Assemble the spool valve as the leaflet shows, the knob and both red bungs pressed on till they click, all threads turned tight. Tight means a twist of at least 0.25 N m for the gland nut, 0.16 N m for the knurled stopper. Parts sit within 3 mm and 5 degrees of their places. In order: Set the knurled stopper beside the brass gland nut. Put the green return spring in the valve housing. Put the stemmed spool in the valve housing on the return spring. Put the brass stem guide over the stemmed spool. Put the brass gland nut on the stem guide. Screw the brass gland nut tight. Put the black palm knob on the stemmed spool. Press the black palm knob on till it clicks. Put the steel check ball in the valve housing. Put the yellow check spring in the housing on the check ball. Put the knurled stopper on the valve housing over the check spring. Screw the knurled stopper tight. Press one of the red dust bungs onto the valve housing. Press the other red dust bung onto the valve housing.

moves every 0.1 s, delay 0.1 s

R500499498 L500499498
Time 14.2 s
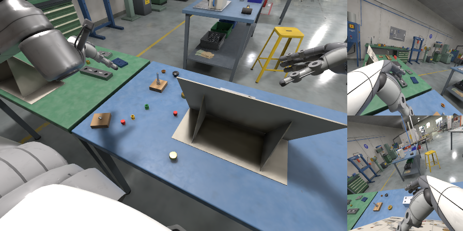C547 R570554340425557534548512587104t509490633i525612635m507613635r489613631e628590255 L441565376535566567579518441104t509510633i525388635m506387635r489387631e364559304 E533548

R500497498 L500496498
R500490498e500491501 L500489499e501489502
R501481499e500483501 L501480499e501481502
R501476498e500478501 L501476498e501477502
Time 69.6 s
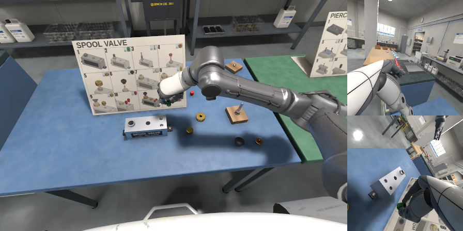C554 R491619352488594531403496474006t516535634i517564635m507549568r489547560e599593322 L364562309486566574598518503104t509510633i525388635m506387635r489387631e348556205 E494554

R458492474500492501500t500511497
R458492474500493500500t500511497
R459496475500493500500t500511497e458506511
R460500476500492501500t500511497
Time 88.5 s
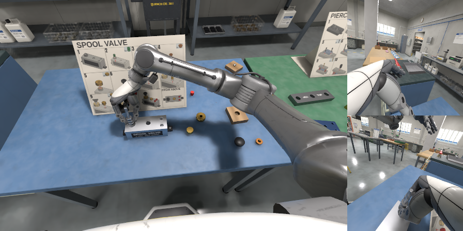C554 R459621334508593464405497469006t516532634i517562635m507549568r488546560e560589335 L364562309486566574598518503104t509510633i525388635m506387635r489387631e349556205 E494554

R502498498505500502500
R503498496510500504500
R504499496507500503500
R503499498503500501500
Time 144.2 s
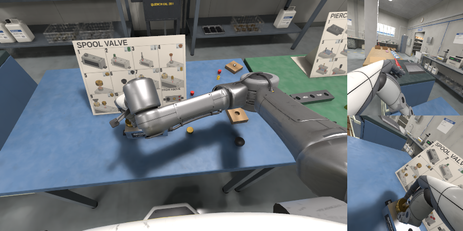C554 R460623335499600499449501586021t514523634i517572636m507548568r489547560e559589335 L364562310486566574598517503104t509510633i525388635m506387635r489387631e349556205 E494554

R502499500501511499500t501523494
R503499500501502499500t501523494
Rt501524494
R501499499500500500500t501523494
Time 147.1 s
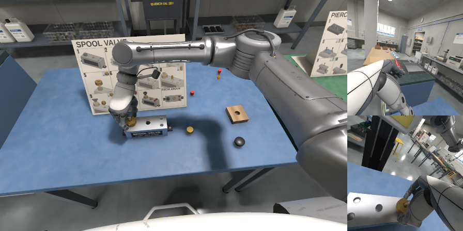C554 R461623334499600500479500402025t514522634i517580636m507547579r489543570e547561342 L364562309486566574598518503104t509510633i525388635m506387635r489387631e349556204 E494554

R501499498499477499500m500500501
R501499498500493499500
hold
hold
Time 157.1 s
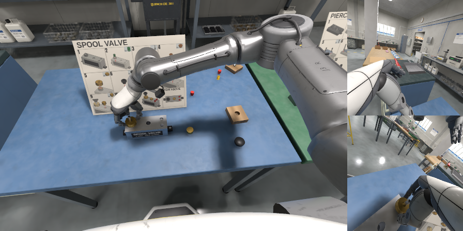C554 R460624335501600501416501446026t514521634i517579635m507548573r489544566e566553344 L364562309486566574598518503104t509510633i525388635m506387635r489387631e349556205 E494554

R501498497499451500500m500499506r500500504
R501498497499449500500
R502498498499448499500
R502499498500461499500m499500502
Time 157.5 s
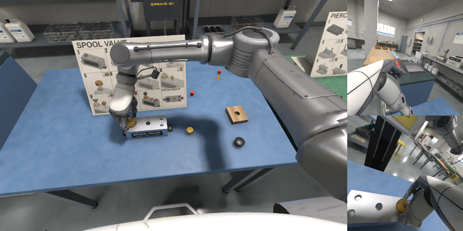C554 R461623334499600500484500401026t514521634i517580635m507547579r489544571e545560342 L364563309486566574598518503104t509510633i525388635m506387635r489387631e349556204 E494554

R501499498500483499500
R502499498500496499500
hold
R501499499t500501500
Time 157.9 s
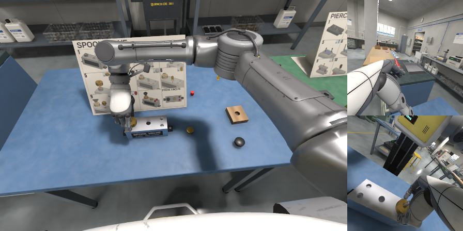C554 R461623334500600500499500400026t514521634i517580635m506547580r489544571e541560342 L364562309486566574598518503104t509510633i525388635m506387635r489387631e349556205 E494554

Rm501500500
hold
Ri499496500
Rt500500499i500495500
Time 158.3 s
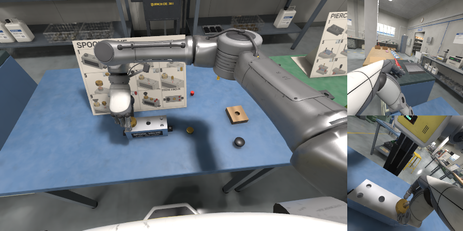C554 R461624334500600500499500400026t514521634i516579635m507547580r489544571e541560342 L364562309486566574598518503104t509510633i525388635m506387635r489387631e349556205 E494554

Rt500500499i500495500
R501499499500501500500t500500501i500495500
Rt500499501i500495500
Rt500501500i500498499
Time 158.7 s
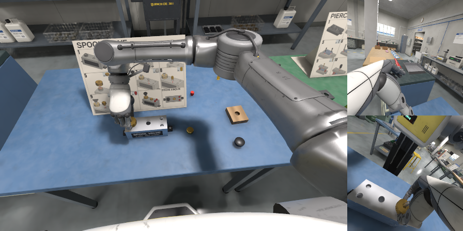C554 R461623334500600500498500400024t514520635i516574636m507547580r489544571e541560342 L364562309486566574598518503104t509510633i525388635m506387635r489387631e349556205 E494554

Rt501508499i501492498m499500498r500500499
R501499499500502500500t501512498i502489497m500500496r500500497
R501499499501516500500t500509499i501490498e513496503
R501499500501534500500t501510498i501490498m500500497r500500497
R501499500500545501500t501511498i501489497m500500497r500500497
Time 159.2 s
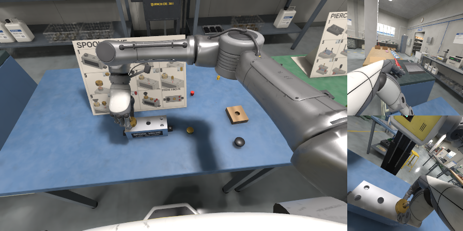C554 R461623333501600500488500401021t514522634i517573635m507547577r489544568e544559342 L364562309486566574598517503104t509510633i525388635m506387635r489387631e349556205 E494554

R501500500500550501500t501513497i502486496m500500497r500500497e545494503
R501500501500550501500t501515497i502483496m500500497r500500497
R501500501501548501500t501517497i502481495m500500497r500501497
R501500501501546501500t501519496i502478494m500500497r500501497e528492499
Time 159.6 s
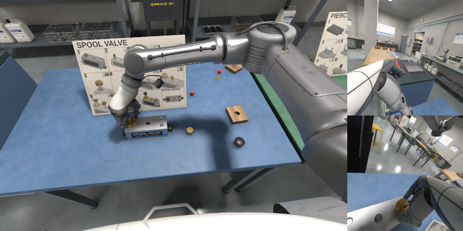C554 R460624334502600500426501433020t514524634i517574635m507547573r489544565e561556344 L364562309486566574598518503104t509510633i525388635m506387635r489387631e349556205 E494554

R501500500500545502500t501519496i502477493m500500497r500501497e526515496
R502500500500545502500t501519495i503477493m500501497r500501498
R502500501501547501500t501520495
R501500501501550501500t501519495i504478493m500501498r500502499
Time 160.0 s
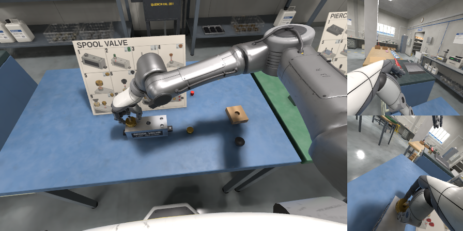C554 R460624334501600499400501495020t514524634i516573635m507547569r489545561e572560343 L364562310486566574598517503104t509510633i525388635m506387635r489387631e349556205 E494554

R502499501501552501500t501519495
R502500501501552500500t501519495
R502500501502551500500t501519495
R502499501502545500500t501520495
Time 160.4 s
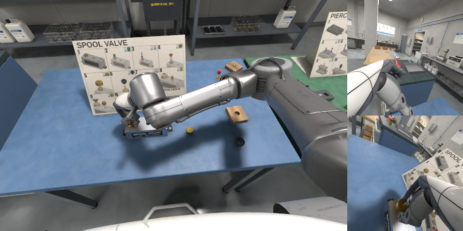C554 R460624335500600498431501573021t514523634i518572635m507548567r489547560e563582338 L364562310486566574598517503104t509510633i525388635m506387635r489387631e349556205 E494554

R502499500502526499500t502521495
Rt502521495
Rt501517496i501484495
Rt501516497
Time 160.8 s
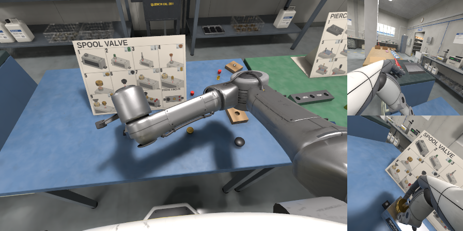C554 R460624335500600500458500591021t514523634i518572635m507548567r489547560e557586336 L364563310486566574598517503104t509510633i525388635m506387635r489387631e349556205 E494554

R502499500500500500500t501511498i501489497
Rt500503500i501497500
R502499500500493500500t500500499i501500500e506493503
R502499499500474500500t500499500i500501500
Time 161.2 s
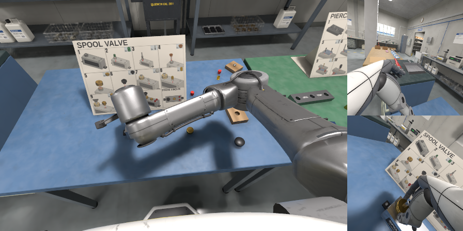C554 R460624335500600500458500591022t514522634i517572635m507548567r489547560e557586336 L364562310486566574598518503104t509510633i525388635m506387635r489387631e349556205 E494554

R501499498500458500500
R501499498500451500500i500501500e535472508
R501499497499448501500t500498500i501502500
R501499497499448501500t500499500
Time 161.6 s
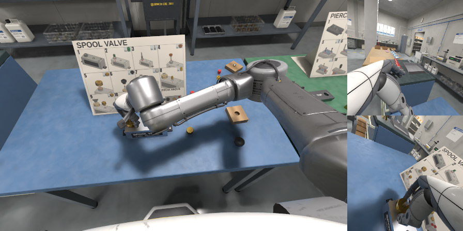C554 R460624335502600501412501548025t514521634i517575636m507548567r489547560e570572340 L364562309486566574598518503104t509510633i525388635m506387635r489387631e348556205 E494554

R501498498499450501500
R502498498498453501500t500501500
R502497500498456501500
R501497500499458501500i499498500e479490503
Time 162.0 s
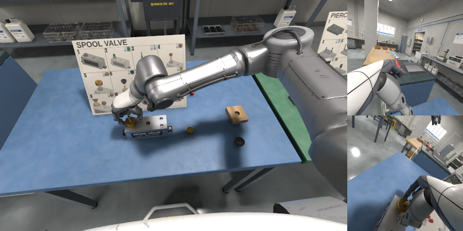C554 R460624334502600501403502476026t514520634i518577636m507548567r489547560e568551344 L364562309486566574598518503104t509510633i525388635m506387635r489387631e349556205 E494554

R501497498499457501500i499498499e477519500
R502498497498454501500
R502498497499451500500i500497499
R501499497499449499500
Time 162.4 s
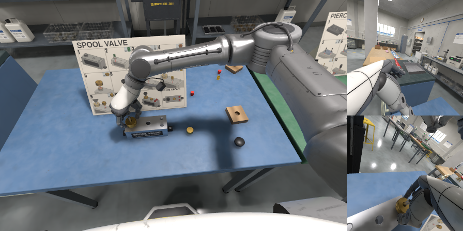C554 R460624334499600501439500421026t514521634i517577635m507548567r489547560e556559343 L364562309486566574598518503104t509510633i525388635m506387635r489387631e349556204 E494554

R501499498499449499500i501497500e446502495
R501498498499460499500
R502498498500481499500
hold
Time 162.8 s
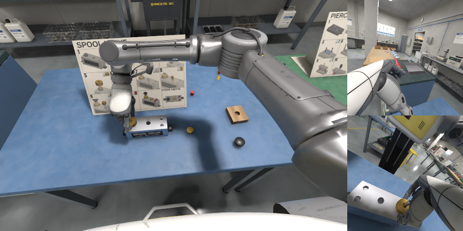C554 R461624334499600499495499400025t514521634i518575635m507548567r489547560e543559342 L364562309486566574598517503104t509510633i525388635m506387635r489387631e349556205 E494554

Ri500501500
hold
Rt500504500i498502500m500499513r500496511
Rt501505500
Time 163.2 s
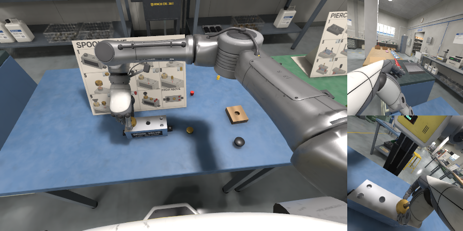C554 R461623334500600500499500400025t514521634i518576635m507548568r489547560e541559342 L364562309486566574598518503104t509510633i525388635m506387635r489387631e349556205 E494554

Rt501505500i499502500
R501499499t501507499i501494499m499500502r500500502
R501500499500501500500t501515497i502485497m500500497r500501497
Rt502521495i503479495r500500497
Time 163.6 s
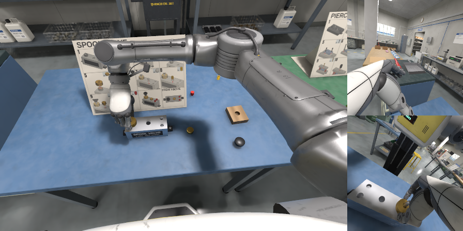C554 R461623334500600500499500400021t514523634i517575635m507547579r489543571e541559342 L364562309486566574598518503104t509510633i525388635m506387635r489387631e349556205 E494554

Rt501514497i501488497m500500497r500500497
Rt500511498i500492498m500500497r500500497
R501499499500511500500t501513497i501490498m500500497r500500497
R501499499500531500500t500509498i500495499m500500497r500500497
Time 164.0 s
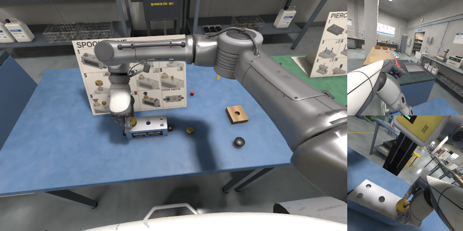C554 R461624334501600500495500400020t514524634i517574635m507547575r489544566e543559342 L364562309486566574598518503104t509510633i525388635m506387635r489387631e349556205 E494554

R501499499501544501500t500509498m500500497r500501497e541498505
R500500499501549501500t501510498i501492498m500500497r500501497
R500500500500550501500t501512498i502489498m500500497r500501497
R500500501500548501500t501514497i502486497m500500497r500501498e534484501
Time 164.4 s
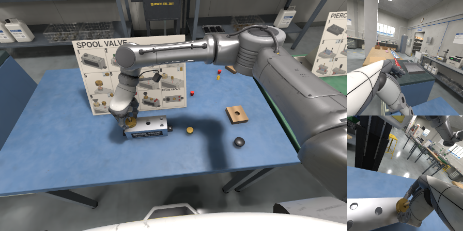C554 R460624334502600501435502424020t514525634i517575635m507547571r489544563e560557344 L364562309486566574598518503104t509510633i525388635m506387635r489387631e349556204 E494554

R500500501500546501500t501517496i502483495m500501498e530489499
R501499500501544502500t501519495i501481494m500501498r500502499e525509497
R501499500501544502500t501519496m500501499
R501499500501547502500t501519495e513546491
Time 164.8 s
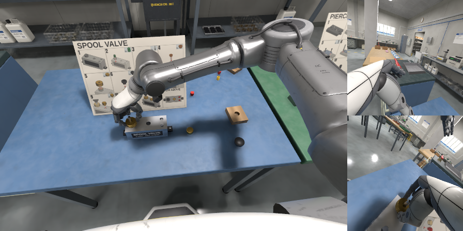C554 R460623334502600500402502483019t514525634i517574635m507548568r489546561e571558343 L364562310486566574598517503104t509510633i525388635m506387635r489387631e349556205 E494554

R501499501501549501500t501519495
R501499502501550501500t501519495
R501499502502551500500t501518495
R501499502502551500500t501519495
